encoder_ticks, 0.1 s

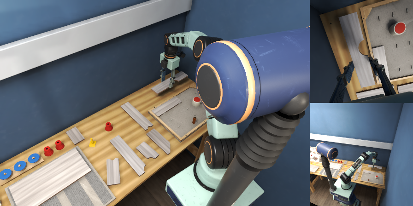R joints 29 56 15 65 -14 60 -112, 625 -230 113, 1 0 -100, -99 -14 -1, 56. Torso joints 402. Base. Camera -151 418 975, 56 -41 -72, -56 -83 4
2377,2680,2213,2788,1894,2734,777,56,402,0,0,2048

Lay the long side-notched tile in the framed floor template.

2428,2617,2215,2912,1895,2682,752,46,402,0,0,2048
